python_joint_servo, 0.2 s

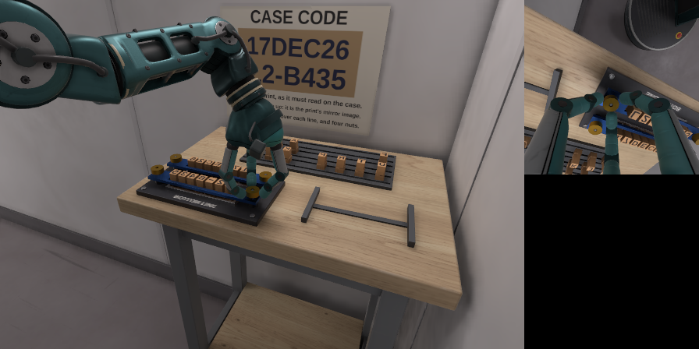R joints -29 25 67 -36 -85 -101, 501 164 52, -4 4 -100, -65 76 6, 29, tips 0 -23 152, 20 11 152, -20 11 152. Torso joints 823. Base. Camera 328 -286 354, 34 80 -50, 92 -40 -1
arm.servo_j([-0.498, 0.432, 1.176, -0.630, -1.480, -1.770])
arm.gripper.move(0.029)
arm.move_thumb(0.000, -0.023, 0.152)
arm.move_index(0.020, 0.011, 0.152)
arm.move_middle(-0.020, 0.011, 0.152)
torso.move(0.823)
base.move(0.000, 0.000, 0.000)

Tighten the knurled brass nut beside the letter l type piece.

arm.servo_j([-0.462, 0.337, 1.325, -0.472, -1.222, -2.281])
arm.move_middle(-0.020, 0.012, 0.152)
